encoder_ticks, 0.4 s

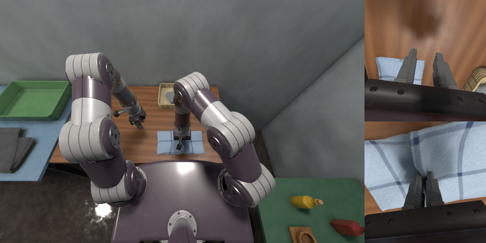R joints -35 49 24 104 0 3 34, 334 1 829, 0 0 -100, 0 100 0, 10. L joints 8 26 35 101 -1 18 -98, 401 239 923, 0 0 -100, 100 -1 0, 32. Torso joints 780. Base. Head 0 60. Camera 9 2 1639, 49 0 -87, 0 -100 0
1652,2603,2322,3232,2050,2081,2440,10,2140,2341,2447,3195,2042,2257,932,32,780,0,0,2048,2048,2733

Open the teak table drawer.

1652,2596,2320,3236,2047,2088,2442,6,2140,2342,2447,3195,2041,2256,932,32,780,0,0,2048,2047,2732
